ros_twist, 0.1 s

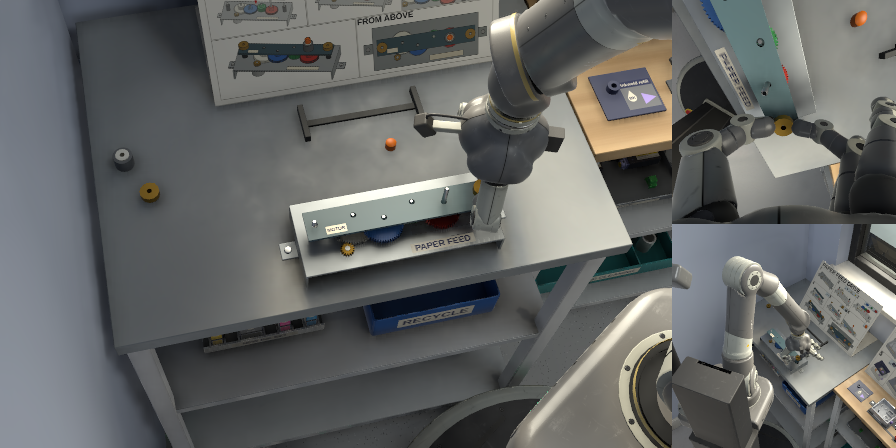R 393 -116 64, 3 -3 -100, 60 -80 4, 18, tips 0 -23 157, 30 113 167, 0 19 158, -30 107 171. Base. Camera 144 446 1004, 32 -37 -87, -71 -70 4

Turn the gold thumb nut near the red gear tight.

twist: {linear: {x: 0.000, y: 0.000, z: 0.000}, angular: {x: 0.02, y: 0.00, z: -1.99}}
gripper: {position: 0.004}
thumb: {thumb_x: 0.000, thumb_y: -0.027, thumb_z: 0.018}
index: {index_x: 0.000, index_y: 0.023, index_z: -0.008}
middle: {middle_x: 0.000, middle_y: 0.039, middle_z: 0.018}
ring: {ring_x: 0.000, ring_y: 0.000, ring_z: 0.000}
cmd_vel: {linear: {x: 0.000, y: 0.000}, angular: {z: 0.00}}
